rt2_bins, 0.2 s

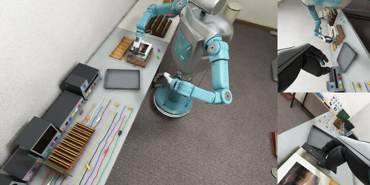R 444 -170 139, 0 -1 -100, 66 75 -1, 18, tips 14 30 124, 24 62 125, 6 62 125. L 468 293 301, 60 -33 -73, 25 94 -21, 15, tips 15 -32 125, 24 -62 125, 6 -62 126. Base. Camera 805 831 1110, -21 -51 -83, -95 31 5

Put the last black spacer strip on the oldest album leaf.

0 128 128 124 127 129 127 248 128 128 128 128 128 128 128 128 128 128 128 128 128 128 128 214 128 128 128 128 128 128 128 128 128 128 128 128
